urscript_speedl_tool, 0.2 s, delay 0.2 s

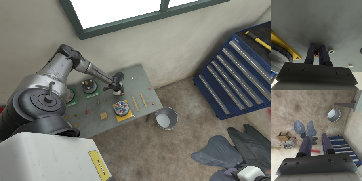R 329 471 -108, 0 100 1, -44 -1 90, 35. L -128 885 385, 14 99 -2, 15 0 99, 17. Base. Head 54 65. Camera 899, 0 91 42, 100 0 0

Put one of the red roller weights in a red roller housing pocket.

speedl(in_tool([0.000, 0.000, 0.000, 0.00, 0.00, 0.00]), a=5) # right
rq_move(160) # right
speedl(in_tool([-0.008, -0.020, -0.067, -0.31, 0.21, 0.47]), a=5) # left
rq_move(214) # left
set_base([0.000, 0.000, 0.00])
set_head([0.00, 0.00])
